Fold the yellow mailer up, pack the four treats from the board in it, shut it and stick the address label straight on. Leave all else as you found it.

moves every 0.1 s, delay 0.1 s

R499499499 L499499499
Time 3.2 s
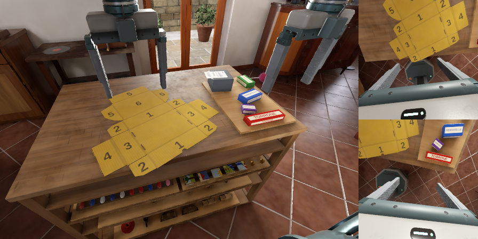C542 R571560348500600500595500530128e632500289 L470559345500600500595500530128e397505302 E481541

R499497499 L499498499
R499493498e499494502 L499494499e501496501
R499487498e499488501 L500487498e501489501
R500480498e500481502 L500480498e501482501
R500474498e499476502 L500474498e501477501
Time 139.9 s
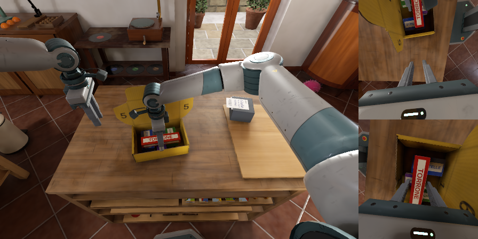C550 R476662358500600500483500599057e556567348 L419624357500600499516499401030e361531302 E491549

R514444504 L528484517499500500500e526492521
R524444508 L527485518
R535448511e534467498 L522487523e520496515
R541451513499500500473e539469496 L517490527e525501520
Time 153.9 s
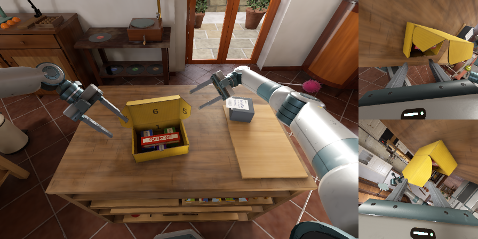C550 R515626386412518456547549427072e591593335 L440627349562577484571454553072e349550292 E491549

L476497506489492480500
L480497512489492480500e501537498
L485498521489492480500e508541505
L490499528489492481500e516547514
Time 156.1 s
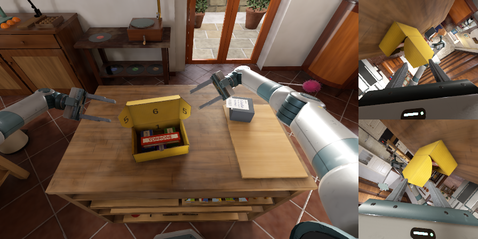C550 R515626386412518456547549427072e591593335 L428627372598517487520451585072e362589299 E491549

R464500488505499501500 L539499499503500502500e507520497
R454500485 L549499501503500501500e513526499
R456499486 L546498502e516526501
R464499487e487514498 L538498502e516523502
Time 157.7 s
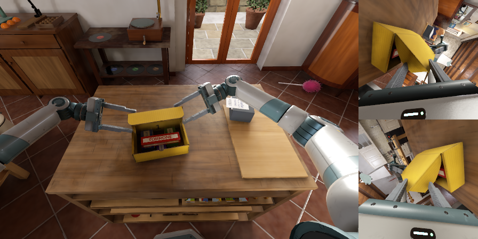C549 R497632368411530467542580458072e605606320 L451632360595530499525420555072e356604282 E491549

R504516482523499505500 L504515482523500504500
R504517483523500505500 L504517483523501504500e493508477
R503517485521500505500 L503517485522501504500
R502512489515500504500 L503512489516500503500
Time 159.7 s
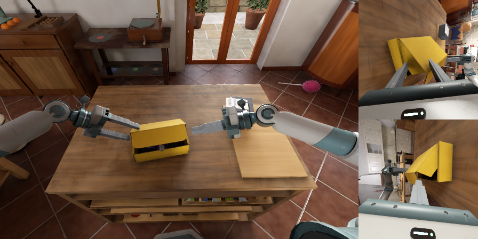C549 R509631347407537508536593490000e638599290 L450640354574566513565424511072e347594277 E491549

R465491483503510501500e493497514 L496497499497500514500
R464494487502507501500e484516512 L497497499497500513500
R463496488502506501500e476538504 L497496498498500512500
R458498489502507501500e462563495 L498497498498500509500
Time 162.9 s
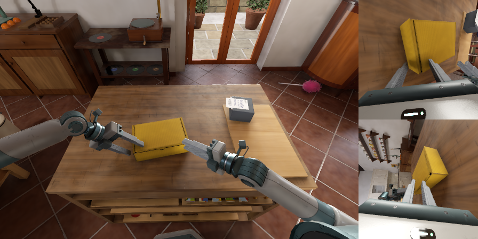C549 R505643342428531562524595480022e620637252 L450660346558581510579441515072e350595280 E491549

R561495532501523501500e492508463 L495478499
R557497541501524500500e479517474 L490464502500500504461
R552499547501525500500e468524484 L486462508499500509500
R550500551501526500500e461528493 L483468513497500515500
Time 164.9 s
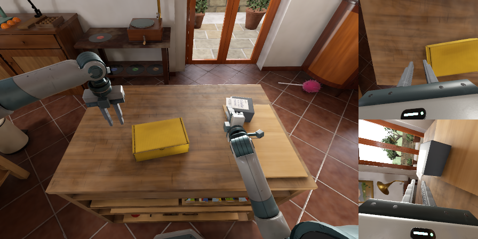C549 R560648393509526596498597474022e574659250 L431637364500600500598500518033e366570309 E491549

R502511523507500501500
R502512533511500500500
R502507536512500500500e479501520
R501503529510500500500
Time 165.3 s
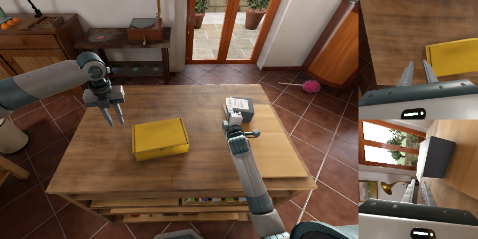C549 R561651401509518598498598482022e570660253 L431637364500600500598500518033e366570309 E491549

R501500519
R501499509503500500500
hold
R501499500
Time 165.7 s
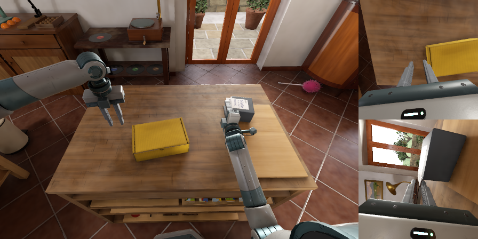C549 R562652407509511599498599489022e566660257 L431637364500600500598500518033e366570309 E491549

R500499499500500500478
hold
R500499499
hold
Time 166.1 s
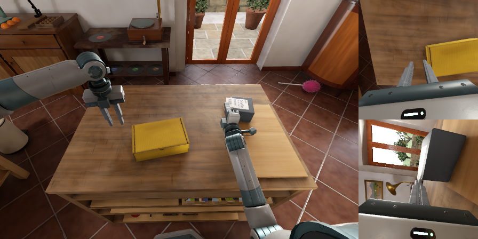C549 R562652407510511599498599489000e566660257 L431637364500600500598500518033e366570309 E491549

R500498499
R500496499
R499492499
R497485500
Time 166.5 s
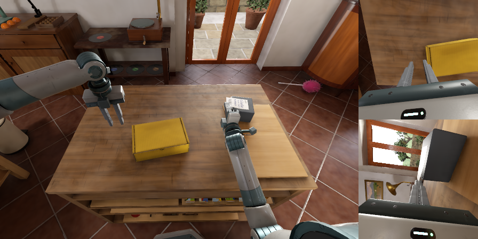C549 R562651407510511599498599489000e566660257 L431637364500600500598500518033e366570309 E491549

R494478500
R490467501
R486460500500499500500e504496516
R481462495500495500500e517495513
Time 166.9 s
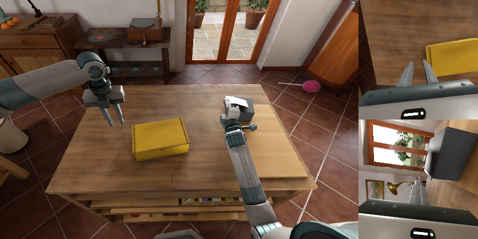C549 R559644408509511599498599489000e566659259 L431637364500600500598500518033e366570309 E491549

R478469488500490500500e535493507
R476481481500484499500e553490500 L501499499
R476489475500480499500
R475496472499477499500
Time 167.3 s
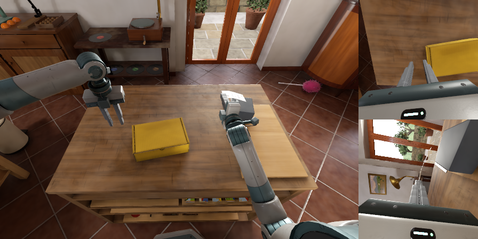C549 R552635404498511599500599489000e575657262 L431637364500600500598500518033e366570309 E491549

R474498470499476499500
R473499470499475499500
R473499469499475500500
R474500469499475500500
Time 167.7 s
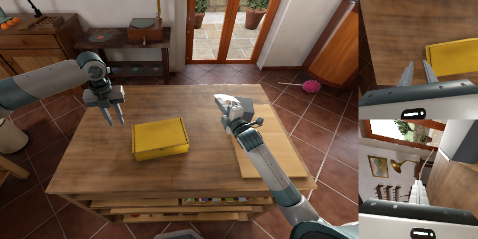C549 R543634396473512595504599488000e597651259 L431637364500600500598500518033e366570309 E491549

R474499469499475500500
R474499469499476499500
R474499470499476499500
R473499469499476499500
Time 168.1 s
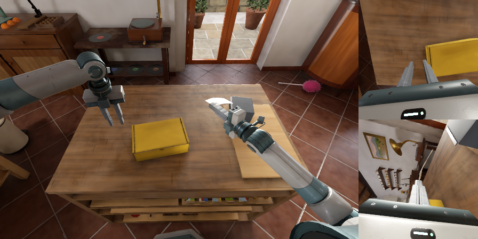C549 R534634386448514584508599489000e618637261 L431637364500600500598500518033e366570309 E491549

R474498470499475499500
R474499469498475499500
R476499470498476499500
R478499472498478500500
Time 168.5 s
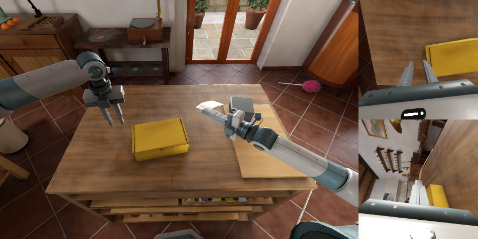C549 R524633377428515567512599490000e633620271 L431637364500600500598500518033e366570309 E491549

R480499475499479500500
R480499477499480499500
R480499479499481499500e501449546
R480499479499481499500e495456544
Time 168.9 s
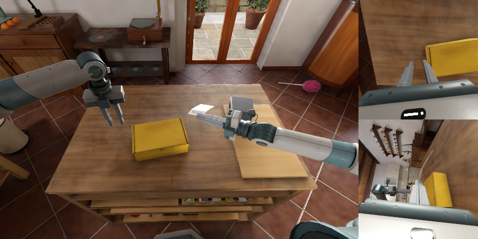C549 R518633370415516551514599492000e640600285 L431637364500600500598500518033e366570309 E491549

R476500478498480500500e488462545
R472500478498479500500
R467501478497477502500
R465502479496477503500
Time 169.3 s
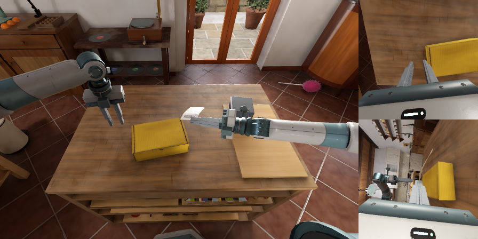C549 R509633363406516529515599494000e638588299 L431637364500600500598500518033e366570309 E491549

R463503480495477503500
R462503481494477503500
R461502482494477504500
R460502484494477504500
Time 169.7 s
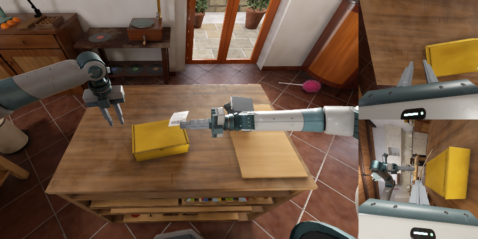C549 R497634357401512502512599492000e627583314 L431637364500600500598500518033e366570309 E491549

R460502485494477504500
R460503485495478504500
R470502488496483503500
hold
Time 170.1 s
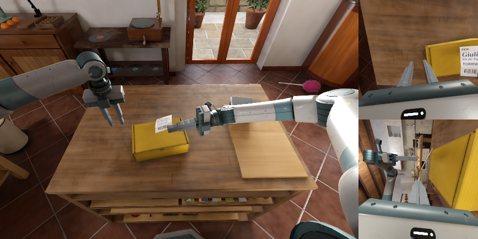C550 R484636353403507476510599488000e611584327 L431637364500600500598500518033e366570309 E491549

R494499496
hold
hold
hold
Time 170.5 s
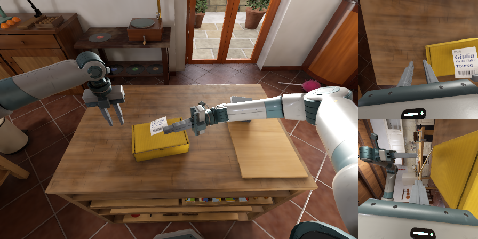C550 R481636351404505471509599487000e604585331 L431636364500600500598500518033e366570309 E491549

hold
hold
R500500500
hold
R500500500
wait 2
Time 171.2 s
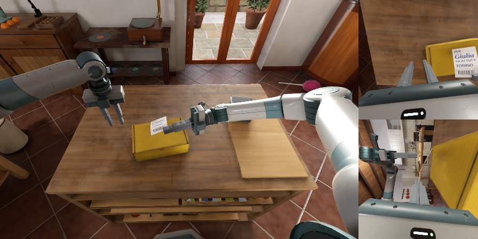C550 R481636352404505471509599487000e604585331 L431637364500600500598500518033e366570309 E491549

hold
R500508499501500500500 L518503503
R500516499 L535507507
R501523498502500501500 L550510511
R501525497503500501500 L555511513e542506529
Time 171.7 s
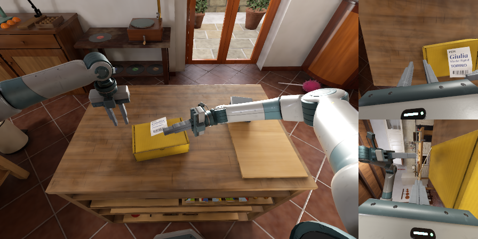C549 R481639352404506471509599488000e604586331 L438638365500600500598500518033e370571312 E491549

R501524496 L556511513501499500500
R500522495503500500500 L556511512
R500519496502500500500 L555511511
R500516496502500500500 L554514511
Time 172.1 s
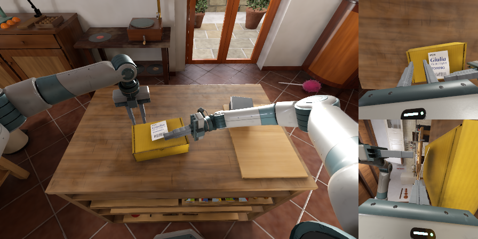C550 R481647351404506471508599491000e601592330 L456642369500600500598500518033e383573320 E491549

R501510497 L547523510499500500500
L538532508498500499500
L524535504
L512531502
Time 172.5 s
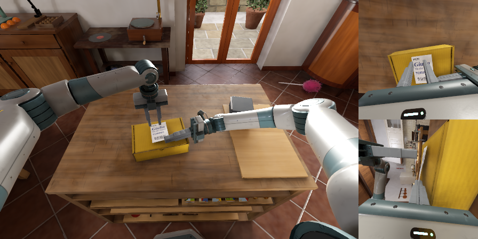C550 R481651350404506471508599493000e600594329 L471650372500600498598501518033e398578326 E491549

L503521499
L500510499
R499499498
hold
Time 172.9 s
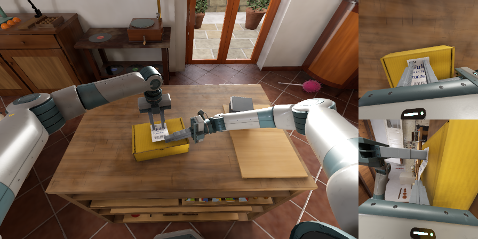C549 R481651351404506471509599493000e600595330 L473655373500600498598500518033e402582326 E491549

hold
R499499498500500501513
R499498498 L499507499500500500500
L499507499505500501500
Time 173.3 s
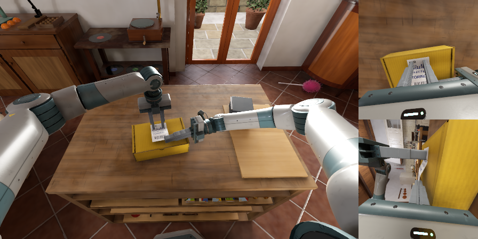C549 R481651351404506471509599493000e600595330 L473655373500600499598500518033e402582327 E491549

R500497497500499500500 L499507499510500502500e493501497
R501497489 L500506499510500502500
R506494482 L500505499505500501500
R522490485 L500497498499500500500
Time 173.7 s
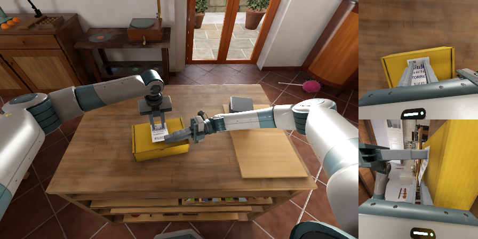C549 R481650350404506471508599493013e600595330 L473655373498600507598500518033e400582326 E491549

R539486496500500500540 L501490495495500499500
R551483505501501498540 L504488481493500498500
R558486509501503494520 L506491469492500498500
R560486513503506491500 L505504470
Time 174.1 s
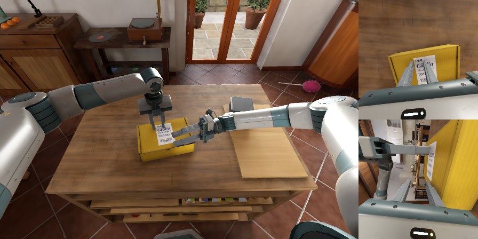C550 R493646347404508471510599493053e610589326 L474653370500600502598500518033e401581326 E491549

R559484516505508487500 L504515479
R557484517506509484500 L501515489
R556484517507509483500 L500510495500500500500
R555485518507509483500 L499507497505500501500
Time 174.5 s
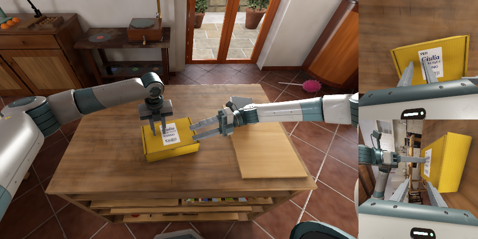C549 R512641352405523481524597497060e624576319 L474656364500600499598500518033e399584325 E491549

R556486519507510483500 L499505496508500502500
R556486519507510482500 L499497496505500502500e498495501
R553486517506509483500 L500489493499500501500
R537489512505506488500 L503488480494500499500
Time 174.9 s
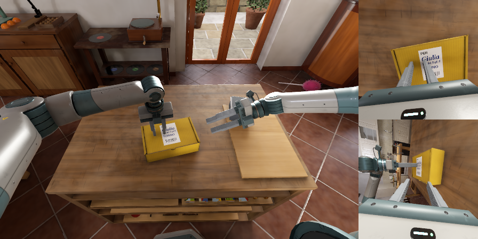C549 R531637358410543494543590500060e636561309 L474656363499600506598500519033e397584324 E491549

R520493506 L505492469492500499500
L505506469
L503516479
L501516491
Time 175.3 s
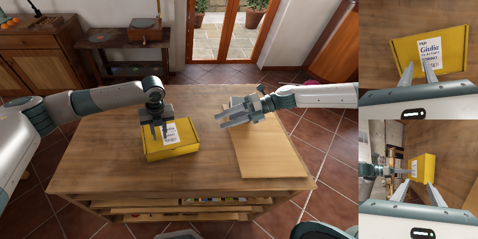C549 R538635361413550499550587501060e640554304 L476654355500600499598500519033e397583324 E491549

hold
L500507497505500501500
L500505497509500502500
L500497497506501501500
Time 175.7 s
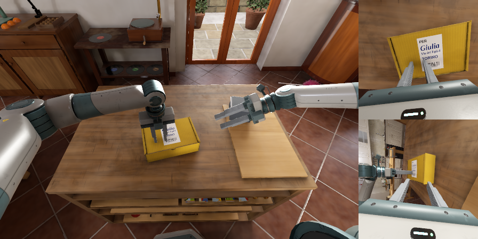C549 R539635361413550499550587501060e640555305 L476656355500600502598500519033e397585324 E491549

L498486496499501500527
L491469494495501500500e493480503
L481453494495500499500
L468453491
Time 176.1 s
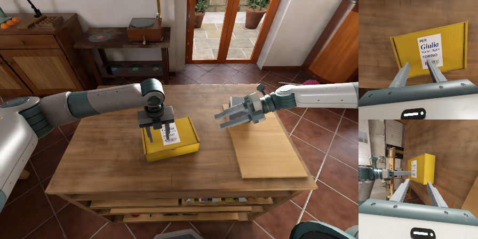C550 R539635360413550499550587501060e640554304 L475653353499600504598500518060e395583323 E491549

L455461488
L446472486498500500500
L441478486
L439483485
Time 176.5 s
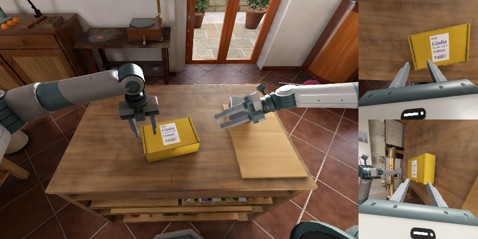C549 R539635360413550499550587501060e640554304 L463639351500600501598499519060e383575320 E491549

L439485485e452487467
L438485485e453487464
L438485485e455486462
L438485485e456487459
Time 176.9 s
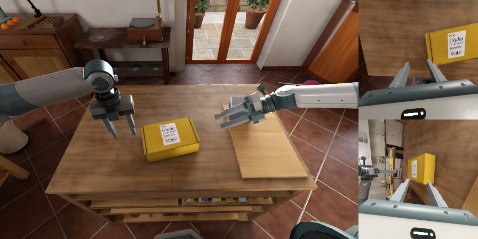C549 R539635360413550499550587501060e640555304 L441633347500600500598500518060e367571310 E491549

L441486486
L458490489
L477494493
L492498497
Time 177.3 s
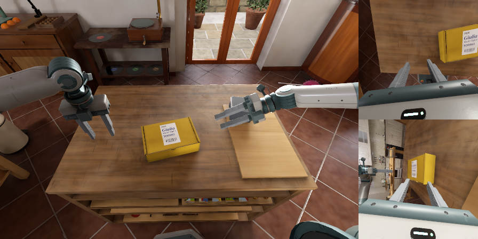C549 R539635361413550499550587501060e641555304 L424630343500600500598500519060e353567297 E491549

hold
hold
hold
hold
hold
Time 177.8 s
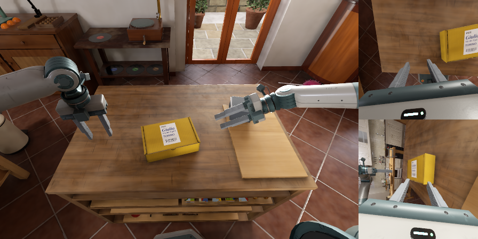C549 R539635361413550499550587501060e640555304 L422629343500600500598500519060e352567296 E491549

R499498498 L498499498
hold
hold
R500499498
hold
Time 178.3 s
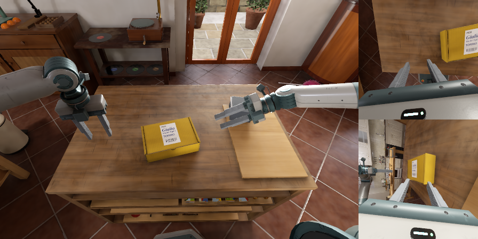C549 R539635360413550499550587501060e640554304 L422629343500600500598500519060e352566296 E491549

hold
L517505508500500500473
L535509518
L550513526500499500500
L555514529
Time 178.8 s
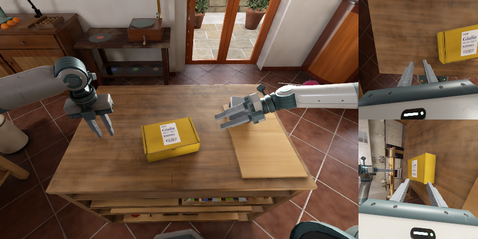C549 R539635360413550499550587501060e641555304 L429631346500600500598500519033e355568300 E491549

L557514528
L556514528501499500500e551509540
L556514528e550507536
L555514528501499499500
